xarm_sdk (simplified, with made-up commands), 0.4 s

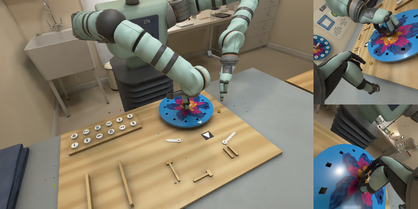R 461 39 42, 0 0 -100, -91 42 0, 10, tips 14 23 91, 14 55 92, 5 36 62. L 490 192 68, 0 0 -100, -77 64 0, 48, tips 13 2 103, 12 -80 105, 5 -37 62. Base. Camera 915 -239 480, -74 25 -62, 40 91 -10
right.set_servo_cartesian([461.3, 39.4, 41.9, -179.9, 0.0, -114.5])
right.set_gripper_position(106)
right.move_thumb(14.4, 22.9, 91.0)
right.move_index(14.5, 54.9, 91.7)
right.move_middle(5.1, 36.2, 62.3)
left.set_servo_cartesian([490.3, 192.0, 68.4, -179.9, 0.1, -129.7])
left.set_gripper_position(506)
left.move_thumb(12.8, 2.2, 103.4)
left.move_index(12.4, -80.3, 104.5)
left.move_middle(4.7, -36.5, 62.3)
base.move(0.0, 0.0, 0.0)

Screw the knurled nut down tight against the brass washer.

right.set_servo_cartesian([462.3, 39.1, 41.6, -180.1, 0.3, -161.9])
right.set_gripper_position(0)
right.move_thumb(14.2, 27.9, 87.8)
right.move_index(15.5, 48.7, 88.6)
right.move_middle(5.1, 36.2, 59.3)
left.set_servo_cartesian([490.3, 191.7, 68.6, -180.0, 0.2, -129.7])
left.set_gripper_position(504)
left.move_thumb(13.0, 2.2, 103.8)
left.move_index(12.9, -80.4, 104.6)
left.move_middle(4.7, -36.5, 62.2)
base.move(-0.1, 0.0, 0.0)
